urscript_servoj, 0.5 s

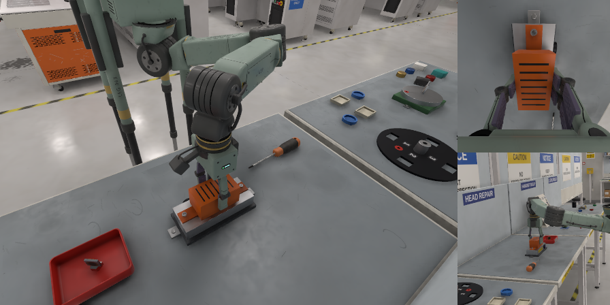R joints -41 103 83 101 76 95 30, 717 -92 76, 0 1 -100, -100 1 0, 55. Torso joints 604. Base. Camera 1000 -266 499, -60 44 -67, 56 83 4
servoj([-0.7127, 1.7993, 1.4556, 1.7548, 1.3266, 1.6508, 0.5159])
rq_move(138)
set_torso([0.604])
set_base([0.000, 0.000, 0.0000])

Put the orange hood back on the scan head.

servoj([-0.7209, 1.7941, 1.4521, 1.7620, 1.3289, 1.6411, 0.5167])
rq_move(97)
set_base([0.000, 0.000, -0.0001])
